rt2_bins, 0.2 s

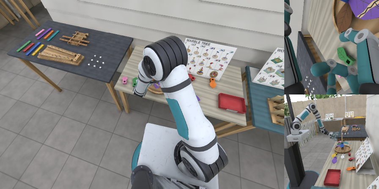R 565 305 883, 82 2 -57, -48 58 -66, 93, tips 0 -106 138, 35 -11 147, -12 -17 93, -22 30 147, -97 -32 140. Camera 5 204 1649, 47 11 -88, 23 -97 0

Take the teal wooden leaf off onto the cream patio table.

0 130 97 145 127 129 121 105 128 128 128 128 128 128 128 128 128 128 128 128 128 128 128
